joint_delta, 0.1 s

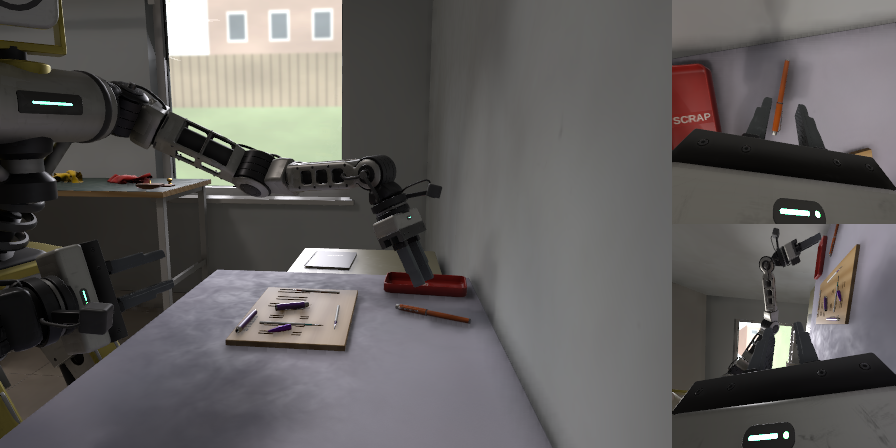R joints -4 21 4 108 -69 73 -3, 385 -124 162, 24 97 4, 30 -3 -95, 28. L joints 57 28 -46 59 -131 68 6, 659 253 74, 45 -11 -88, -21 -98 1, 34. Torso joints 363. Base. Camera 780 -617 334, -31 93 -19, 95 31 0

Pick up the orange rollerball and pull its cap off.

R514481473446515507505500 L490494494491483479518500 B500500500
